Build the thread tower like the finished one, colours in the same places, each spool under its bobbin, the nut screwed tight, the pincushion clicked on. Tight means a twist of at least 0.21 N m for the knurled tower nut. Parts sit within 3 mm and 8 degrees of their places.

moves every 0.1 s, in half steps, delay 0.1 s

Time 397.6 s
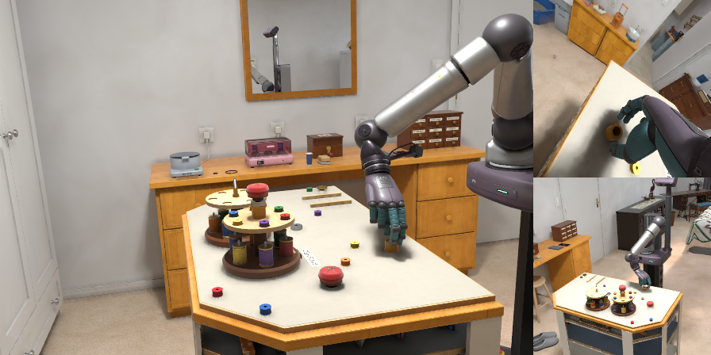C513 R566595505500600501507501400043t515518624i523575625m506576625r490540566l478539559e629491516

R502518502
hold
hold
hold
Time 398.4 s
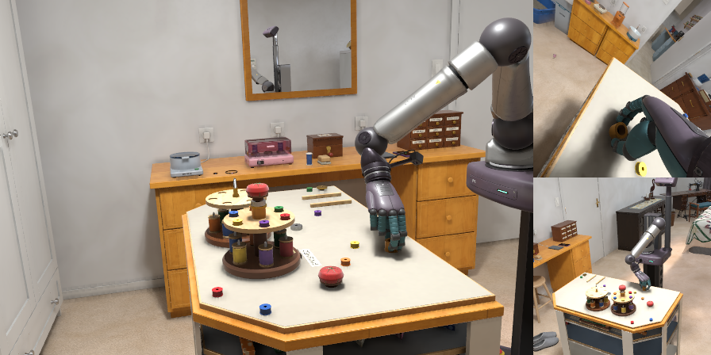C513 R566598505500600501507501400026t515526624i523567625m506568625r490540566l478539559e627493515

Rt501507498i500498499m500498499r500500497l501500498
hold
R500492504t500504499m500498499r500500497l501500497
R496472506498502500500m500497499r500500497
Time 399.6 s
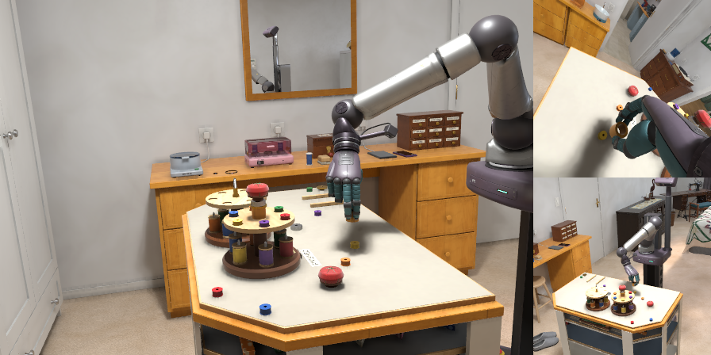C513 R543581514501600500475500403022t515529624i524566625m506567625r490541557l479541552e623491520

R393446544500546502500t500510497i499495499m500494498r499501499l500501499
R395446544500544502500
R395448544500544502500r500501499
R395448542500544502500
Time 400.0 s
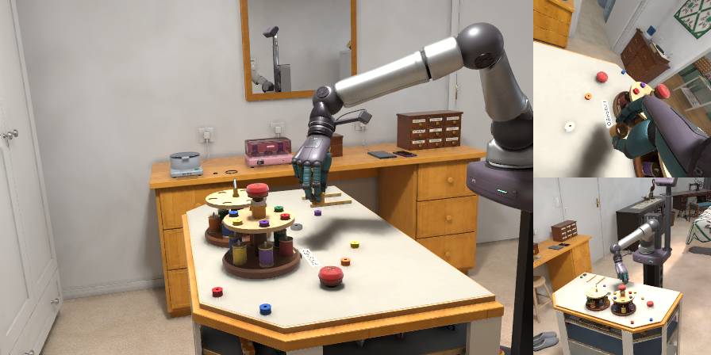C513 R524572521501600500450501413022t515529624i524565625m507566625r490542556l478542551e617494522

R395450544500546502500
R395450544500546502500
R395454544500546502500
R395456542500546502500
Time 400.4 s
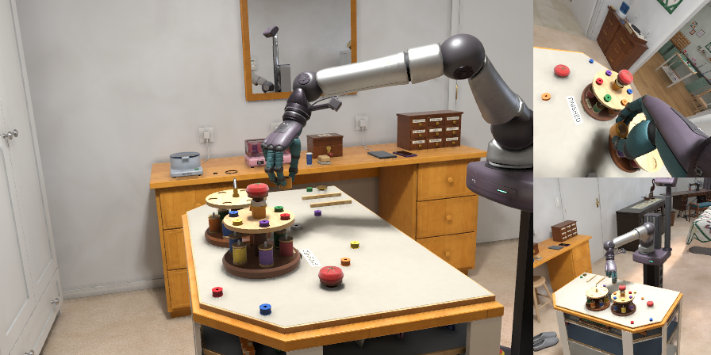C513 R506563528500600501429501430022t515529624i524565625m507566625r490543556l478542551e608499526

R395460542498546502500
R395466544498544502500
R401476542500542500500
R417496534500536500500
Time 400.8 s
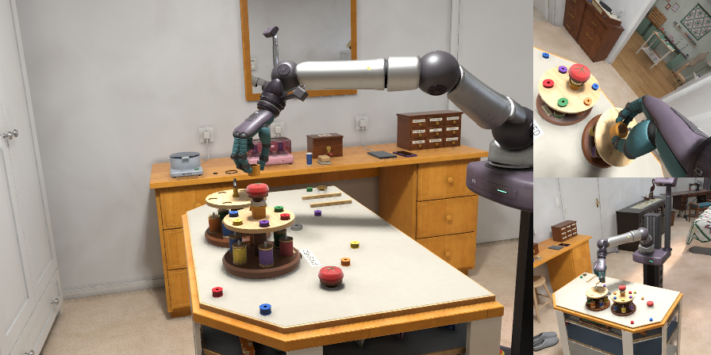C513 R487557535500600500413501451022t515529624i524565625m507566625r490543556l478542551e598507533

R439512525500528502500
R466514513
hold
hold
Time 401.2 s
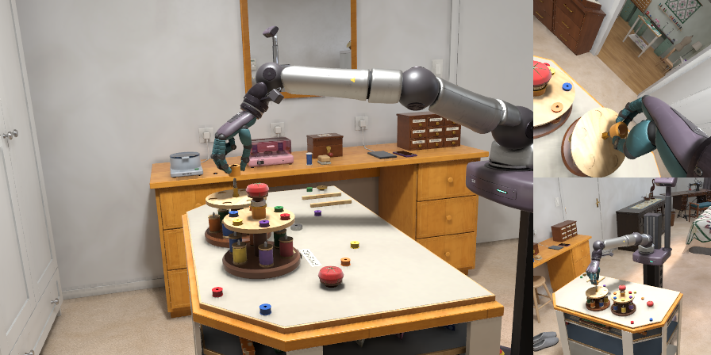C513 R477558539500600500406501465022t515529624i524565625m507566625r490543556l478542551e589516541

R502498502
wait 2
R504510502498500500500
R506524502
R506540502498500502500
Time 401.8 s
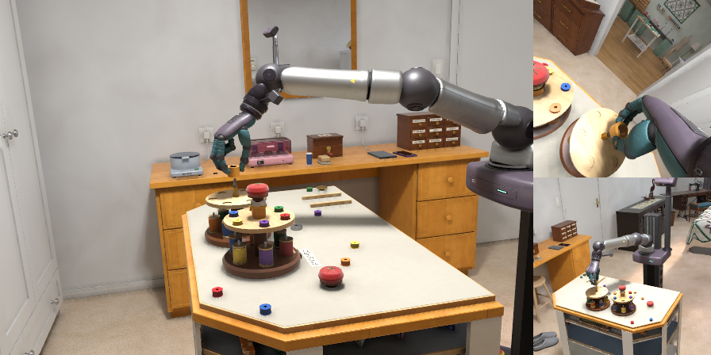C513 R477559539500600500406500465022t515529624i524565625m507566625r490543556l478542551e589517541

R506550502
R504550502
R502546502
R502534500
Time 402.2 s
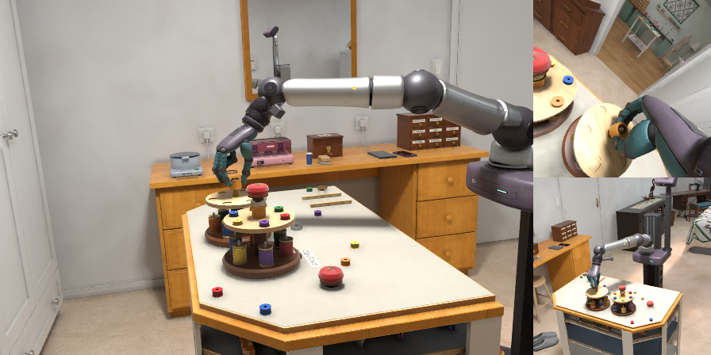C513 R478567539499600499406499465022t515529624i524565625m507566625r490543556l478542551e590518538

R502526502
R502516502
hold
hold
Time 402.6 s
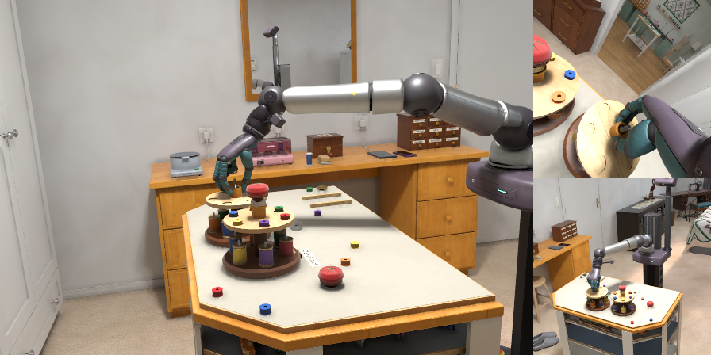C513 R477572539499600499406499465022t515529624i524565625m507566625r490543556l478542551e590520537

Rt501509498
Rt500504499i500498499m500498499
Rt500499500i500501500m500501500
Rt500497500i500503500m500503500
Rt500496500i500505500m500504500
Rt500492500i500507500m500507500r500498502l500499501
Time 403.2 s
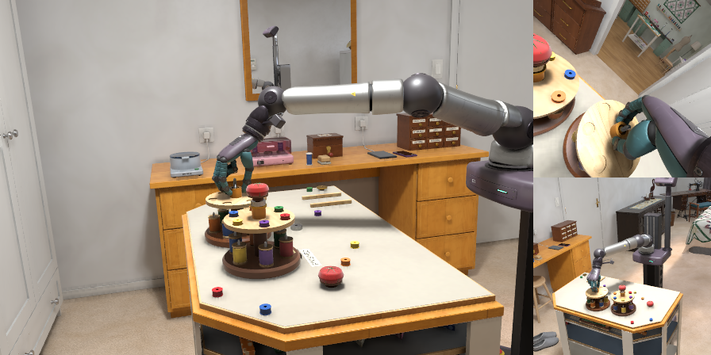C513 R477572539499600499406499465025t515527624i524566625m507568625r490543556l478542551e590520537

Rt500494500m500505500r500498506l501498505
Ri500504500r500500505l500499503
R504496502t500497500i500503500m500502500r500500503l501499505
R504478502t500495500i500505500m500504500r500500502l500499504
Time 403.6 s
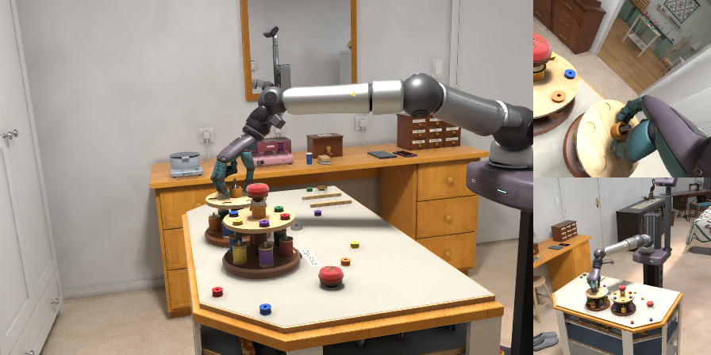C513 R477572539499600499406499465038t515520624i524573625m507574625r490541561l478540555e590520537

R504452502r500500502
R512428518500498500500r500500502
R525420541500494500500r500500502l501500501
R542436571500488500500r500500502l501500501
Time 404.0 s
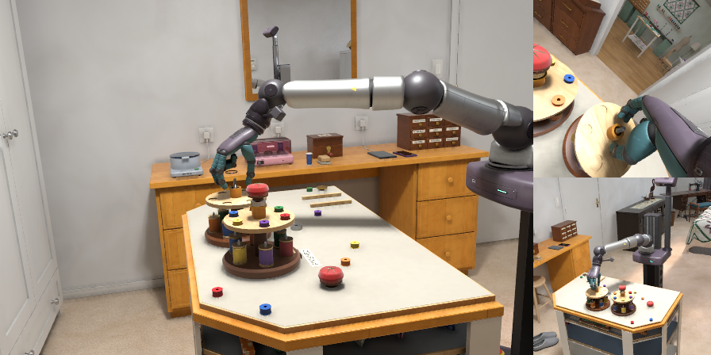C513 R478566539499600499406499465047t515516624i524578625m507578625r490541563l478539558e590517537

R558464593500482500500r500500502
R568494607500480498500
R570512614500478498500r500499501
R570522614500478498500
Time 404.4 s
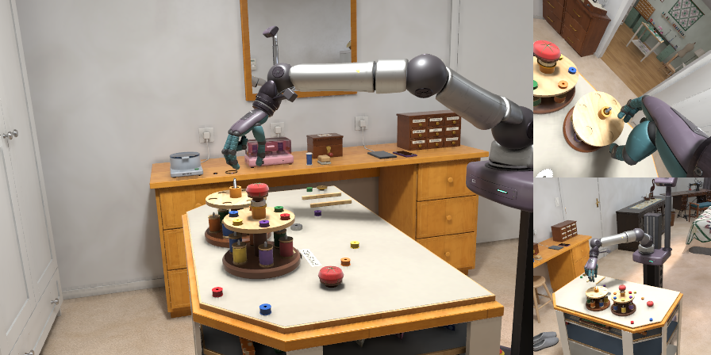C513 R486558553499600500410499457048t515515624i524578625m507578625r490541565l479539559e594508540

R570526614500478498500
R570530612500478500500
R570532612500480500500
R570534610500480500500
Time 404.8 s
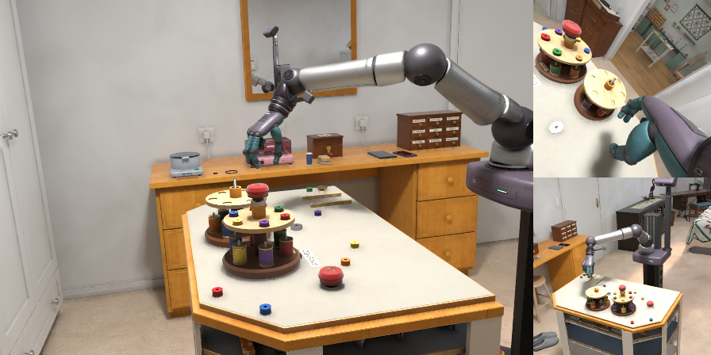C513 R498563572500600500416499446048t515515624i524578625m507578625r490540566l479539559e595502546

R570536610500480498500
R568538609500478498500
R568538609500478498500
R568540609500478500500
